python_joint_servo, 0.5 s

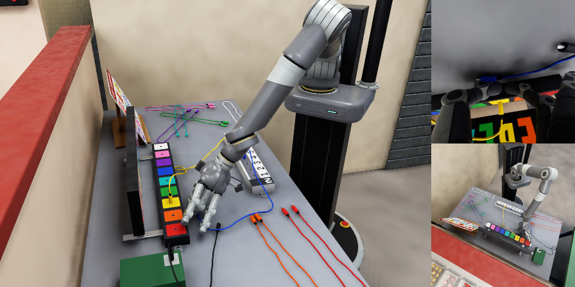R joints -19 54 -32 112 0 -12 -22, 666 -178 816, 46 -39 -80, 79 59 17, 4, tips 0 -15 157, 30 122 159, 0 13 160, -30 125 157. Torso joints 779. Base. Camera 1370 367 1535, -74 -47 -48, -53 85 -1
arm.servo_j([-0.335, 0.950, -0.567, 1.959, 0.001, -0.201, -0.392])
arm.gripper.move(0.004)
arm.move_thumb(0.000, -0.015, 0.157)
arm.move_index(0.030, 0.122, 0.159)
arm.move_middle(0.000, 0.013, 0.160)
arm.move_ring(-0.030, 0.125, 0.157)
torso.move(0.779)
base.move(0.000, 0.000, 0.000)

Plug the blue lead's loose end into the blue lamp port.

arm.servo_j([-0.403, 0.933, -0.589, 2.080, 0.070, -0.292, -0.368])
arm.gripper.move(0.007)
arm.move_thumb(0.000, -0.017, 0.158)
arm.move_index(0.030, 0.125, 0.156)
